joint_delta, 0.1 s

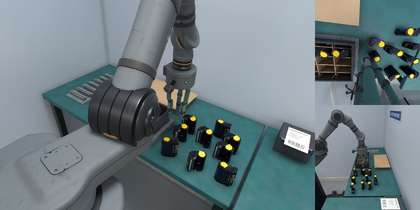R joints 8 -20 36 109 -10 39 -46, 569 53 117, 1 1 -100, 74 -67 0, 32. Torso joints 798. Base. Camera -7 -240 613, 68 45 -58, 57 -82 4

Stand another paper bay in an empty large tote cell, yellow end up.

R533505501501496506428500
